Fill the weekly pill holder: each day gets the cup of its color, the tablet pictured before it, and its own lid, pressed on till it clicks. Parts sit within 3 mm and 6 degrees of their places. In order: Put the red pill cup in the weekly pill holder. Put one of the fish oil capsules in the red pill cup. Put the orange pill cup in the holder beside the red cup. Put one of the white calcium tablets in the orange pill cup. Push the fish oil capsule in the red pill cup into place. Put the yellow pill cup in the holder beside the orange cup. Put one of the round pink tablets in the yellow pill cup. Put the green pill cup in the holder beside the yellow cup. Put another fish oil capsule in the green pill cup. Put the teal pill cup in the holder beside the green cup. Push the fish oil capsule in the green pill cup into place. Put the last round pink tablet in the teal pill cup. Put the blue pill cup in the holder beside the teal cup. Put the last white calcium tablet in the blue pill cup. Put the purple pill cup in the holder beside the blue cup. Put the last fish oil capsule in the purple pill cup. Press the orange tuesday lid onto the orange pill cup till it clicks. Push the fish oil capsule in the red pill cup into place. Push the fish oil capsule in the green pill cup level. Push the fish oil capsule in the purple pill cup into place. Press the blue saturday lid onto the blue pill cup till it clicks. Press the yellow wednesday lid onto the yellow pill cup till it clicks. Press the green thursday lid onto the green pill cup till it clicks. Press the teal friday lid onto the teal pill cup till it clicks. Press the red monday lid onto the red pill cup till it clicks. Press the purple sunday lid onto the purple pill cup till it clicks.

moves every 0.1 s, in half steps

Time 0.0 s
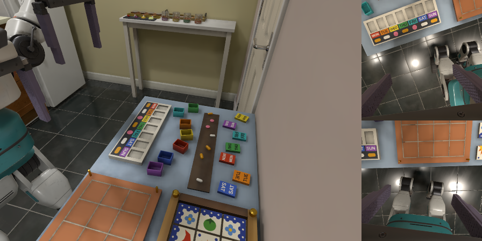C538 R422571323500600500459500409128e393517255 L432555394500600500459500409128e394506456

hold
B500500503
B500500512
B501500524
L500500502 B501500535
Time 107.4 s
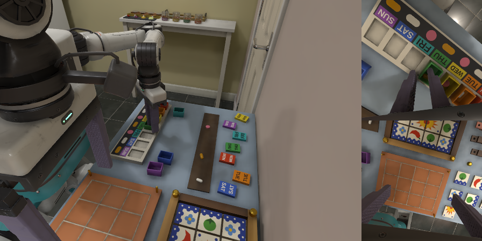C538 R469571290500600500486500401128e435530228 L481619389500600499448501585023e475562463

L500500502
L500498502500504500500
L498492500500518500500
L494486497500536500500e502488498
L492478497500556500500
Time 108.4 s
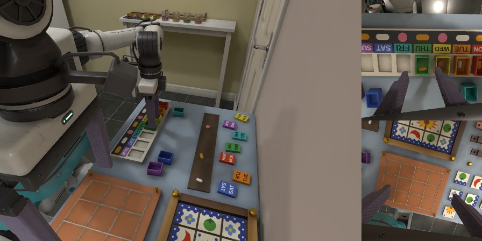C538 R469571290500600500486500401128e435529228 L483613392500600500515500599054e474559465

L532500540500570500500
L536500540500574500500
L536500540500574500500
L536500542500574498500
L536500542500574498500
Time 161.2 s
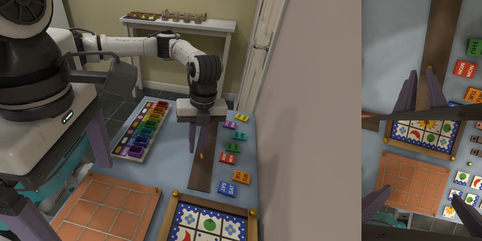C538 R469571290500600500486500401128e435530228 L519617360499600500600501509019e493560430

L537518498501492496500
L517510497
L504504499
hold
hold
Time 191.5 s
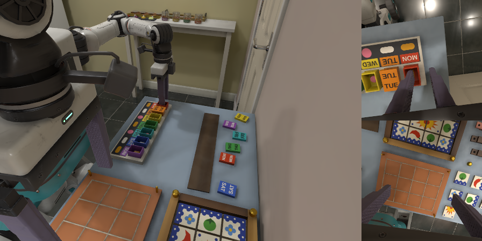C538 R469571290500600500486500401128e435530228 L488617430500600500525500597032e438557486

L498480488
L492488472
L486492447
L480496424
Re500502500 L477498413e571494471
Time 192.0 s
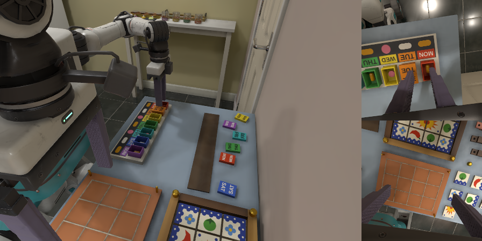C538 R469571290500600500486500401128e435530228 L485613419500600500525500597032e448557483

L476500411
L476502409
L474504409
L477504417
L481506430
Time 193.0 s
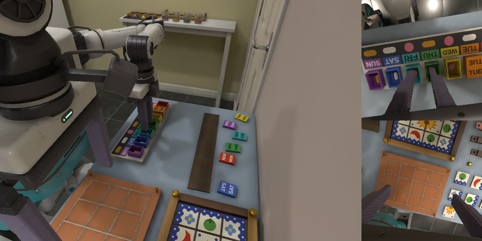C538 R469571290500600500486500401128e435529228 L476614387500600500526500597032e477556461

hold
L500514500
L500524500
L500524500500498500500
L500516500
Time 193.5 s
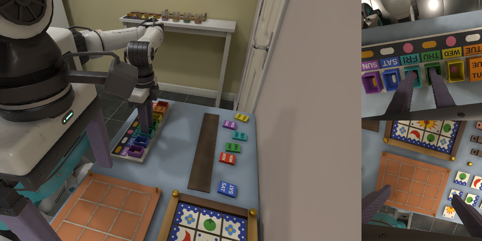C538 R469571290500600500486500401128e435529228 L476618387500600500525500597032e477558462

L500510500
L500506500
L500506502
L501506504
L501506506
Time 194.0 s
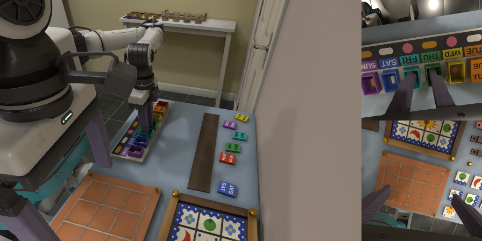C538 R469571290500600500486500401128e435529228 L476619387500600500525500597032e477558462

L501506508
hold
hold
hold
hold
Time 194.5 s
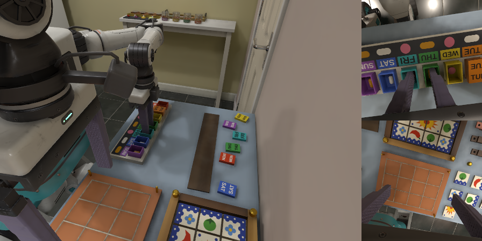C538 R469571290500600500486500401128e435529228 L477619388501600500525499597033e476558463

hold
hold
hold
L500506500
hold
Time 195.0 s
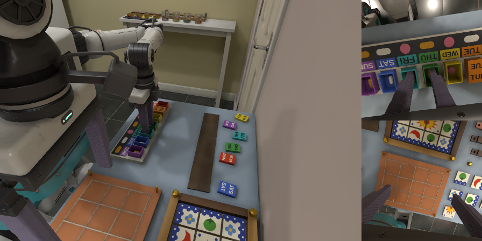C538 R469571290500600500486500401128e435529228 L477619388501600501525499597033e476558463

L500504502
L500504500
hold
hold
hold
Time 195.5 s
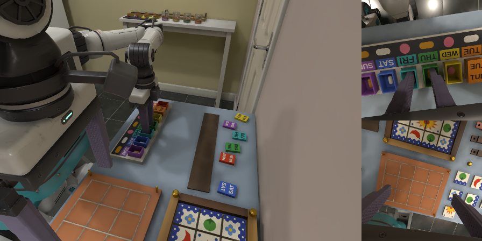C538 R469571290500600500486500401128e435529228 L477619388500600500525499597033e476558463

L500502500
L500498500
L500492500
L500486500
L500480500
L500476498
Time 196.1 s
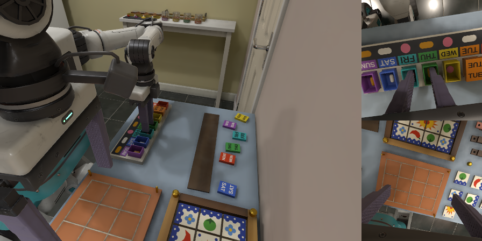C538 R469571290500600500486500401128e435529228 L477617388500600500525500597032e476557463

L496482487
L494492473
L488498447e541488446
L484498424
L479498414
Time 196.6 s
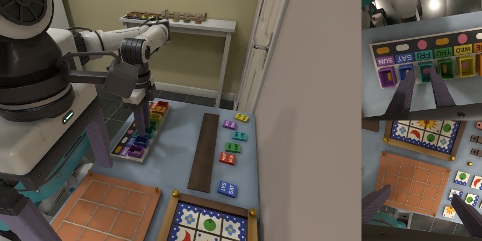C538 R469571290500600500486500401128e435530228 L474614377500600500525500597032e485554451

L479502414
L482504420
L485502431
L488502451
L492502472
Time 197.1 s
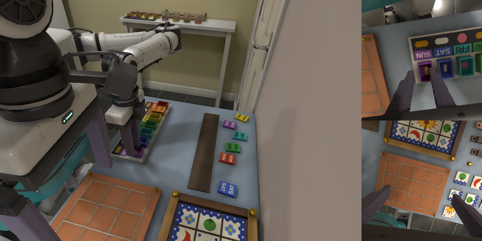C538 R469571290500600500486500401128e436530228 L469614357500600501525499597032e494553428

L496502487
hold
hold
hold
L502512500498502502500
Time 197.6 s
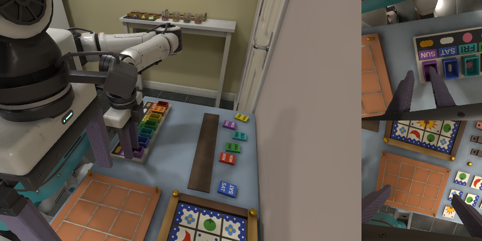C538 R469571290500600500486500401128e435530228 L469615356500600500525500597032e494553426

L502522502
L502522502
L500516500
L500510500
L498506500
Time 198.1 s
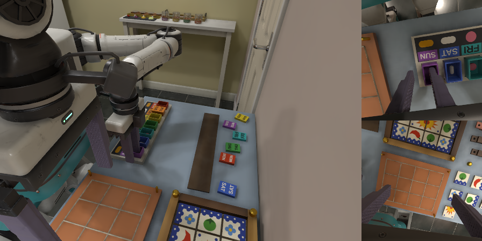C538 R469571290500600500486500401128e435530228 L469619356500600499526501597032e494556427

L496504497
L495504495
L494504497
L496504499500500500500
L498504500
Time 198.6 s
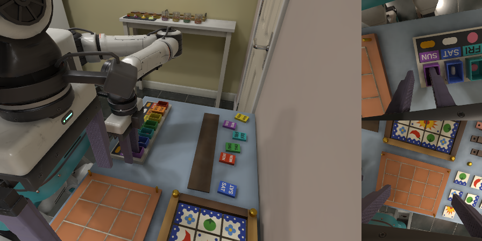C538 R469571290500600500486500401128e435530228 L468619355500600500525500597032e494556426

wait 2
L498502500
L498498500
L500492500
L502486498
L502478498
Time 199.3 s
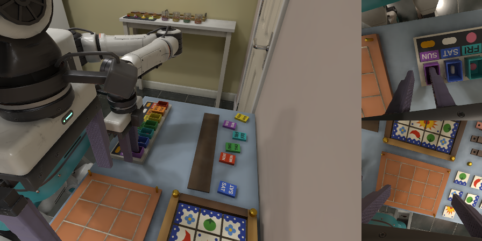C538 R469571290500600500486500401128e435530228 L468617355500600499526501597032e494555426

L504472499500502500527
L515464496500510500500
L530460491500520500500
L558468481500538500500
L582480471500556500500
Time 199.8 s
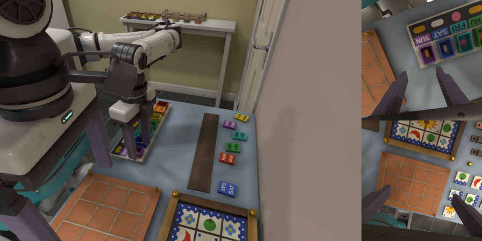C538 R469571290500600500486500401128e435530228 L478608352500600499547501588059e494551425

L594490466500566500500
L597498465500570500500
L599500465500570498500
L599502465500570498500
L601502465498570498500
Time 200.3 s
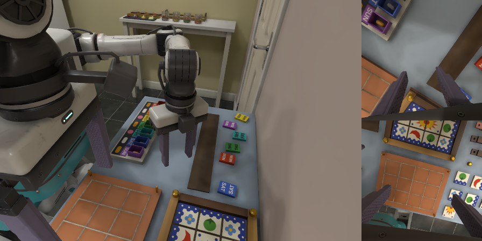C538 R469571290500600500486500401128e435530228 L505607342498600501591501541059e495553416

L601500463498570498500
L601500463498570498500
L599502465498570498500
L590506468499564496500
L577512472499554496500
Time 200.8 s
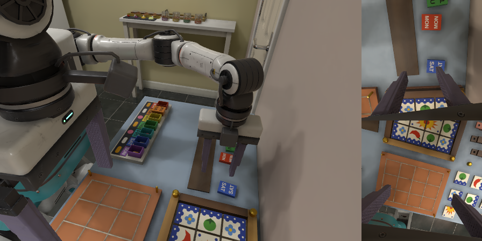C538 R469571290500600500486500401128e436530228 L531608333498600500598502479059e495552399

L554528480499538496500
L534546487501522496500
L517550495500510498500
L505540497
L500522498
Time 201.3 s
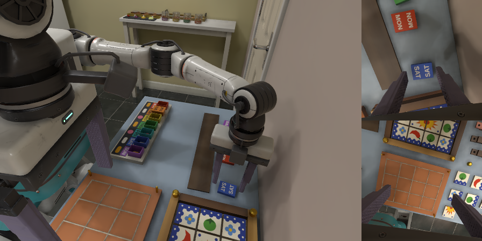C538 R469571290500600500486500401128e435530228 L537619331499600501594501465059e493556391

L500506500
hold
hold
L502514500
L502526500
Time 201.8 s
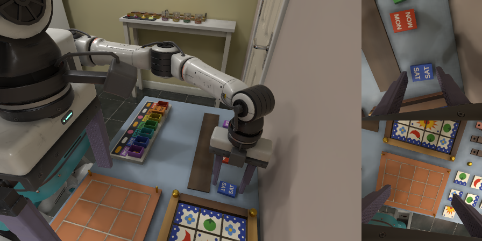C538 R469571290500600500486500401128e435530228 L538621331499600500594501465059e493557391

L500526500
L500516500
L500508500498500498500
hold
L500500500500500500500
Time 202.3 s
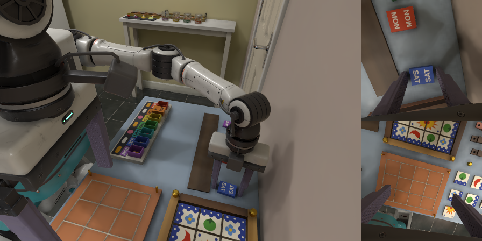C538 R469571290500600500486500401128e435530228 L538624331500600500594500465059e494559392

L500500500500500500476
hold
hold
hold
hold
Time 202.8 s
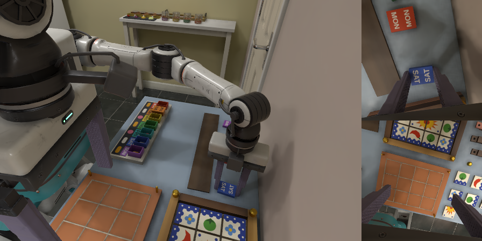C538 R469571290500600500486500401128e435530228 L538624331500600500594500465046e494559392

hold
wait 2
L500464500
L498428502
L487424506
L473442516
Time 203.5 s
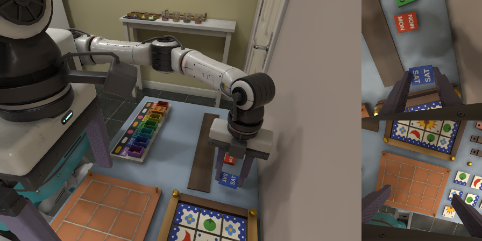C538 R469571290500600500486500401128e435530228 L536612332501600500594499465046e494553394

L448462534502498502500
L423480549502496502500
L410494557500496502500
L406500558500494502500
L406502558
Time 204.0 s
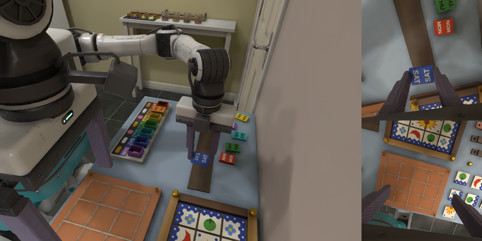C538 R469571290500600500486500401128e435530228 L516607344502600499595498468046e495552416

L406502558501496504500
L406502558501494504500
L406502558501494504500
L406506558502496502500
L408512558502496502500
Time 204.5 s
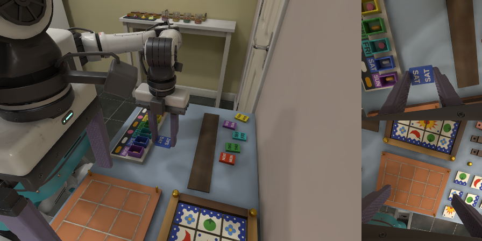C538 R469571290500600500486500401128e435530228 L490607361501600500596499472046e492554434

L415520551502496502500
L426526543501496504500
L449528530
L469524517500498502500e493508519
L487514508e496502512
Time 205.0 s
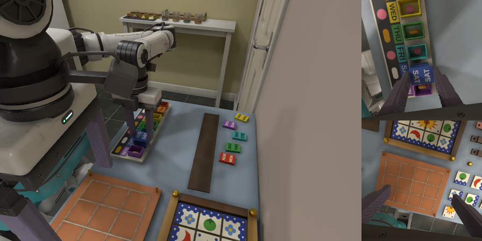C538 R469571290500600500486500401128e435530228 L474613371500600500597500475046e489557444

L496504501
hold
hold
L502504500
L502510500498500500500
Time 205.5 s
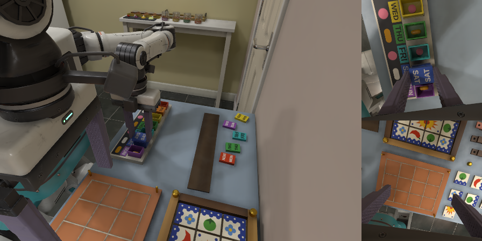C538 R469571290500600500486500401128e435529228 L473615371500600500597500475046e488557444

L502514500
L500516502
L500520500
L500522500
L500528500
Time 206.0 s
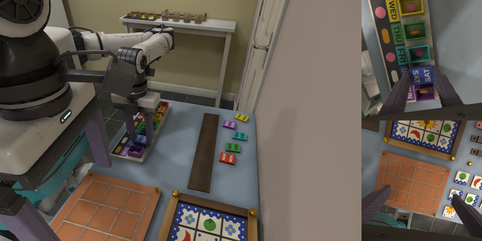C538 R468571290500600500486500401128e435529228 L473617371501600499597499476046e488559445

L500532500500500502500
L500532500
hold
hold
L500516500
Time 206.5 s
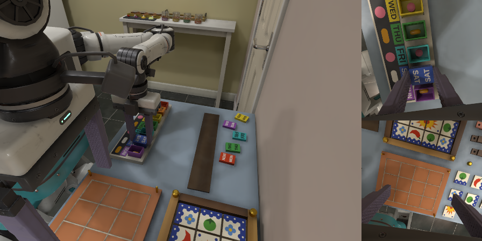C538 R468572290500600500486500401128e435529228 L473617371500600499597499475046e488559445

L500502500500500502513
L498500500
hold
hold
L500500500
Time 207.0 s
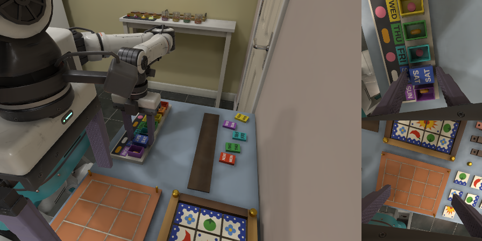C538 R469571290500600500486500401128e435529228 L473617371500600499597500475059e488560445

hold
hold
hold
L500490500
L502482500
L513482506500502500500
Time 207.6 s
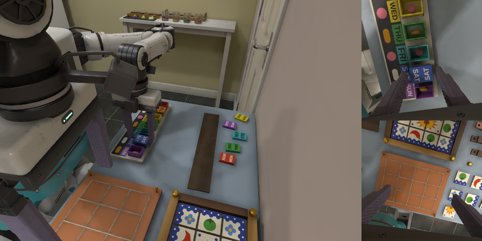C538 R469571290500600500486500401128e435529228 L474615371500600499597500475059e488558445

L530484515500504500535
L556490529500506500500
L581496539500508500500
L594500545500510500500
L598500548500512498500
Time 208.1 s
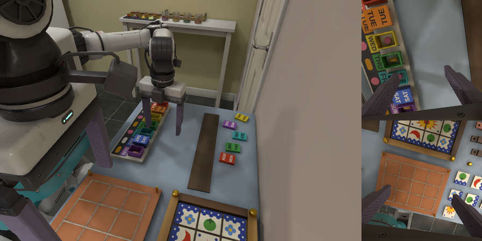C538 R469571290500600500486500401128e435529228 L493613381499600499595501468094e483559454

L598500548502512498500
L598500548502510498500
L598502548500510498500
L598500548500512498500
L598500546500512498500
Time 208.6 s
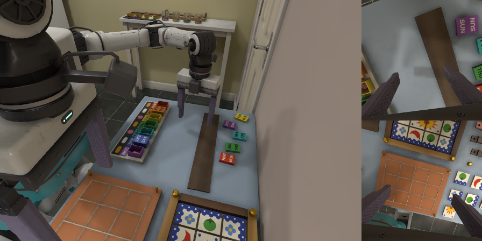C538 R469571290500600500486500401128e435529228 L518613393499600499591501459094e481559457

L598500546501512496500
L598500546503510496500
L600502546502510498500
L600506546500512498500
L598508544501512496500
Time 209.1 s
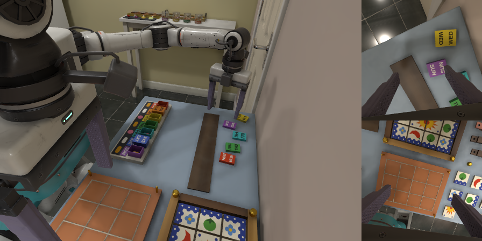C538 R469571290500600500486500401128e435529228 L548614408499600499586501449094e485558450

L589514539503510496500
L576520534503508496500
L555522523500506498500
L534518514500504498500
L515510504
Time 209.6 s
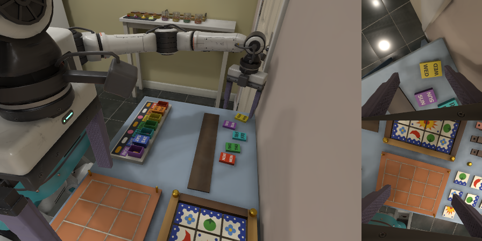C538 R469571290500600500486500401128e435529228 L563619415499600499583501444094e491558437

L506504499
hold
hold
hold
hold
L500512500
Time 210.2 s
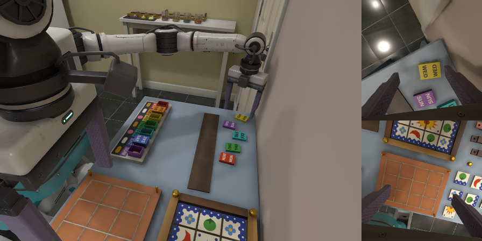C538 R469571290500600500486500401128e435529228 L563619415500600500583500444094e491558437

L500524500
L500526500
L500516500500500498500
L500508500
hold
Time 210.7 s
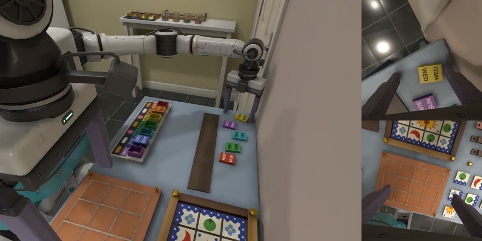C538 R469571290500600500486500401128e435529228 L563624415501600500583500444094e491560438

hold
L500500500500500500460
L500500500500500500460
L500500500500500500460
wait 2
L500500500500500500464
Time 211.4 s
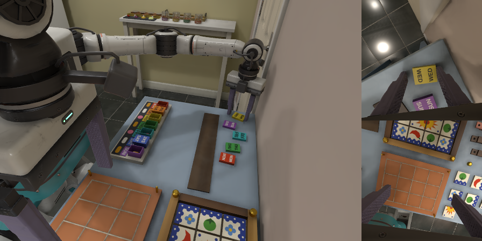C538 R469571290500600500486500401128e435529228 L563624415500600500583500444054e491560438

hold
hold
hold
hold
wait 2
L500474500
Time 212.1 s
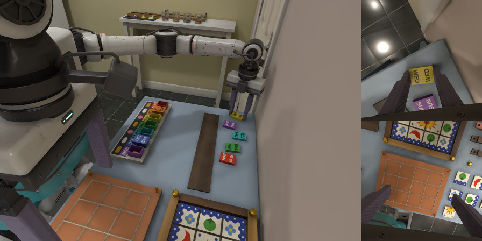C538 R469571290500600500486500401128e435529228 L563624415500600500583500444046e491560438

L498450500
L486448498
L470460495500496502500
L443474491500492502500
L415486488500490500500
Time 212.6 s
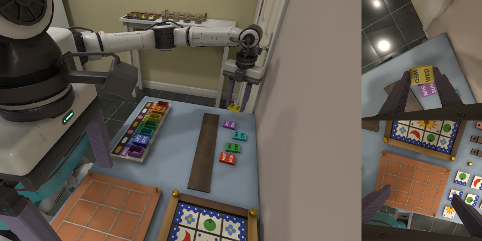C538 R469571290500600500486500401128e435529228 L556612414501600500584500446046e488556445

Re500500502 L401496488500488500500e455502578
L399500486499488504500
L397500486499488504500
L397500486498488502500
L397502486498488502500
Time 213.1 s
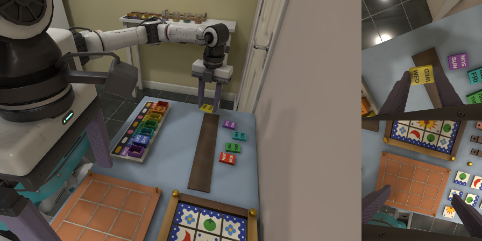C538 R469571290500600500486500401128e435529228 L528612410502600500590499456046e476558463

L397502486499486504500
L397502484499486504500
L399502484499488504500
L397502484500488502500
L399502484500488502500
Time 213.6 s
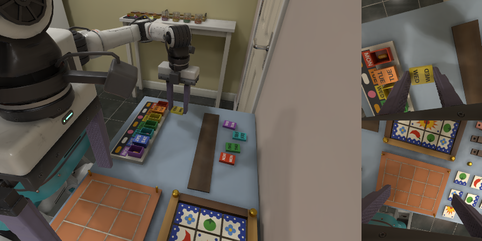C538 R469571290500600500486500401128e435529228 L500612406501600501594499467046e466558472

L409506487499488504500
L423508490499490504500e484496514
L445508491500494502500e491496509
L467506493500496502500e495500505
L486502498e497500504
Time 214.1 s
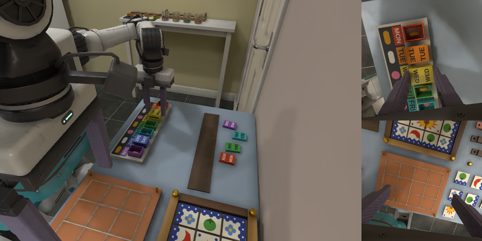C538 R469571290500600500486500401128e435530228 L482614404500600501597500475046e462558475

L496500499
hold
hold
L502506500498500500500
L502512500
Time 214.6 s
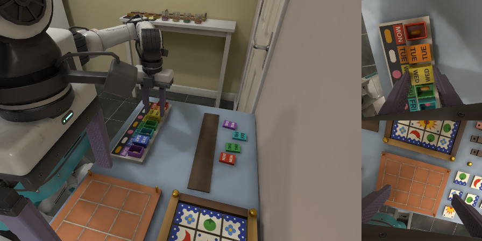C538 R469571290500600500486500401128e435529228 L481615404500600500597500475046e462558475

L500514500
L500514498
L500518500
L500522500
L498528500500500500500
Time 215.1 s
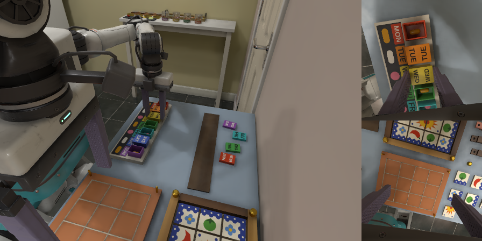C538 R468571290500600500486500401128e435529228 L481617403501600500597499475046e461559476

L498532500
L498534502
hold
hold
L500516500
L498504500500500502513
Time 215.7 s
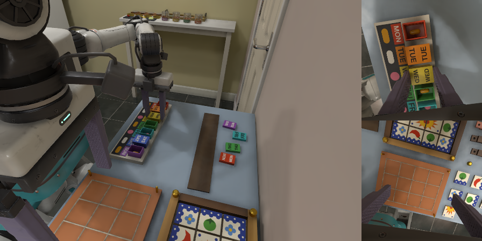C538 R468572290500600500486500401128e435530228 L481617404501600500597499475046e461559476

L498500500
hold
hold
hold
hold
hold
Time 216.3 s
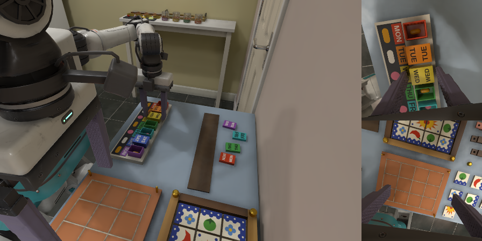C538 R469571290500600500486500401128e435529228 L481617403500600500597500475059e461559476

hold
L502490500
L502482500
L513482494
L531486485500498500500
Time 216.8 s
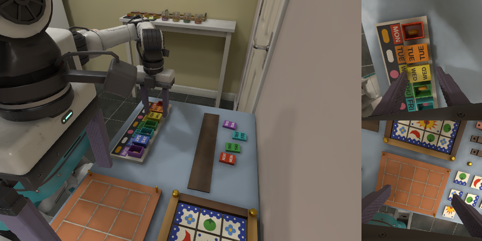C538 R469571290500600500486500401128e435529228 L483614403500600500597500475059e462558475

L557490473
L581496462500498500500e556496454
L592500454500496500500e561496445
L597500453500496498500e558498440
L599500453500496498500e554500438
